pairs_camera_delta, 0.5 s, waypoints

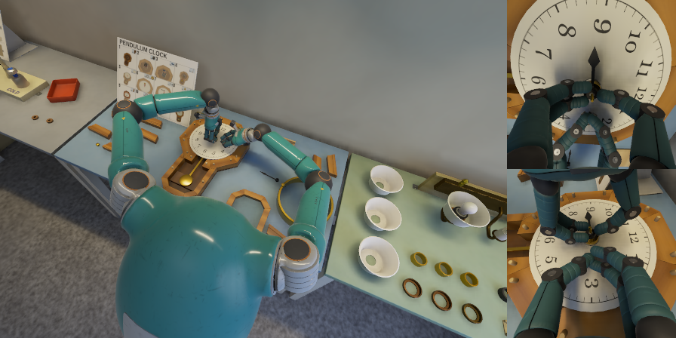R -138 -132 1106, -74 6 67, 44 -72 54, 0, tips 0 -4 145, 12 7 146, -12 3 146. L -185 -147 1123, -7 56 83, 36 -76 54, 7, tips 0 16 130, 12 -7 131, -12 -11 131. Base. Camera 907, 7 -56 -82

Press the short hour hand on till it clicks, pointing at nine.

R: position x=-1 y=+4 z=+4 rotation rx=-0.4 ry=+0.1 rz=-0.2 thumb thumb_x=+0 thumb_y=+2 thumb_z=-1 index index_x=+0 index_y=+0 index_z=-1 middle middle_x=+0 middle_y=-1 middle_z=-1 | L: position x=+1 y=-2 z=-2 rotation rx=-0.1 ry=+0.0 rz=+0.0 grip=-7 thumb thumb_x=+0 thumb_y=-8 thumb_z=-4 index index_x=+0 index_y=+4 index_z=-2 middle middle_x=+0 middle_y=+7 middle_z=-3 | base forward=+0 left=+0 turn_left=+0.0
